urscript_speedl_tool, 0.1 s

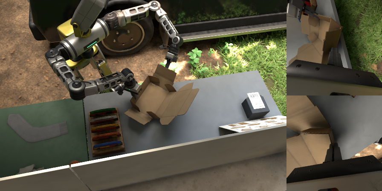R 15 1320 749, 24 96 -14, -83 28 49, 3. L 209 1276 925, -33 65 -69, 33 76 56, 0. Base. Camera 2146, 4 87 50, 100 -5 0

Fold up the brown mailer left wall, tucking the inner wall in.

speedl(in_tool([-0.009, -0.016, 0.003, -0.44, 0.02, -0.01]), a=5) # right
rq_move(254) # right
speedl(in_tool([-0.015, -0.098, 0.023, -0.23, 0.13, -0.03]), a=5) # left
rq_move(254) # left
set_base([0.000, 0.000, 0.00])
